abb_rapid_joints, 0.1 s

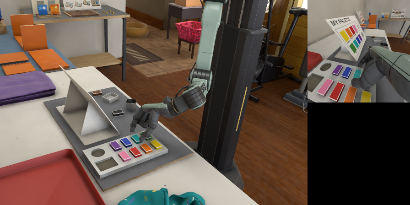R joints -46 17 91 -52 -105 129, 579 245 58, 58 4 -81, 7 -100 0, 30, tips 20 22 148, 19 91 150, 8 53 88, -13 49 78. Torso joints 584. Base. Camera 1016 1057 689, -46 -75 -47, -87 49 6
MoveAbsJ [-46.3,17.4,91.0,-51.8,-105.0,128.7], vmax, fine, tool0;
g_MoveTo 30.4;
Set_thumb [19.6,22.1,148.5];
Set_index [19.5,90.5,150.0];
Set_middle [7.7,52.6,88.0];
Set_ring [-13.5,49.1,78.2];
Set_torso [583.8];
Set_base [0.0,0.0,0.0];

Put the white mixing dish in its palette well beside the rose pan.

MoveAbsJ [-46.0,17.1,91.9,-51.9,-105.2,128.0], vmax, fine, tool0;
g_MoveTo 33.5;
Set_thumb [19.6,18.1,148.5];
Set_index [19.5,93.5,150.0];
Set_middle [7.4,52.9,89.0];
Set_ring [-13.5,48.1,79.5];
